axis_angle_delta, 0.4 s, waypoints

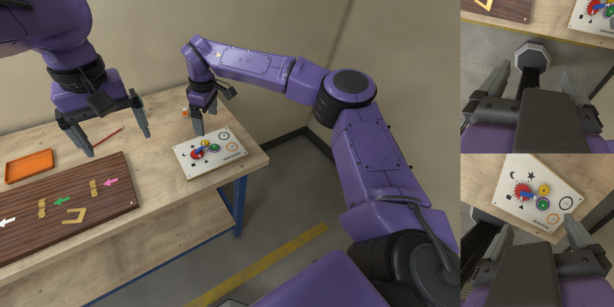R 613 -220 156, 1 0 -100, 68 -74 1, 94. L 478 14 312, 0 0 -100, 0 -100 0, 94. Camera 118 -37 612, 57 -31 -76, -48 -88 0

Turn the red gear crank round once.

right position: -0.6 -0.6 2.1; rotation: 0.42 0.91 0.03 0.6
left position: 0.0 0.0 0.0
